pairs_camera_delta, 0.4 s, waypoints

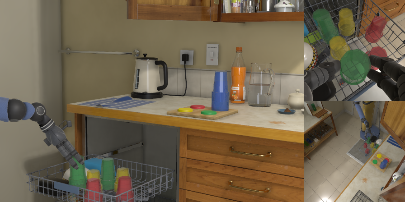R -318 249 1990, 55 78 31, 34 13 -93, 50, tips 0 -36 176, 15 36 178, -15 36 178. Base. Camera 694, 1 -99 -14

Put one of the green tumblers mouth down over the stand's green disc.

position x=+63 y=-130 z=-21 rotation rx=+0.4 ry=-5.7 rz=-1.6 grip=-15 thumb thumb_x=+0 thumb_y=+10 thumb_z=-2 index index_x=+0 index_y=-8 index_z=-1 middle middle_x=+0 middle_y=-8 middle_z=-1 | base forward=+0 left=+0 turn_left=+0.0
